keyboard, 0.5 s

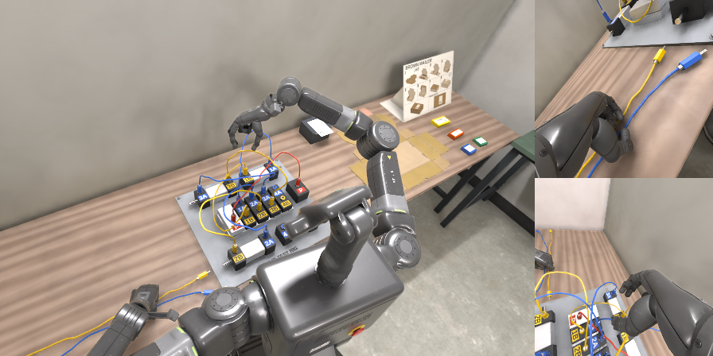R -3 712 737, -7 95 -29, -97 0 24, 45, tips 15 16 124, 23 76 125, 7 77 125, -9 41 66, -21 39 60. L -253 1065 339, 1 100 -1, 8 -1 -100, 6, tips 17 -31 106, 18 -61 106, 6 -43 74, -10 -40 66, -21 -39 60. Base. Camera 1863, 7 76 64, 100 -10 0

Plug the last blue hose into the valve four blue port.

R> x1 L> r6 s2 z2 index 0 -2 1
